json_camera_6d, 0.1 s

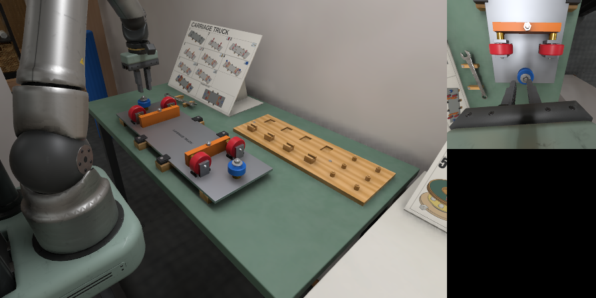R -273 -213 945, -1 83 55, -70 39 -60, 22. Base. Camera 423, 1 -84 -55
{"arm": {"position": [-0.273, -0.213, 0.945], "rotation": [0.712, 0.391, -0.583, -0.702, 0.388, -0.597], "gripper": 0.022}, "base": [0.000, 0.000, 0.000]}

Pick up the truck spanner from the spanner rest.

{"arm": {"position": [-0.269, -0.215, 0.949], "rotation": [0.818, 0.322, -0.477, -0.575, 0.447, -0.685], "gripper": 0.026}, "base": [0.000, 0.000, 0.000]}
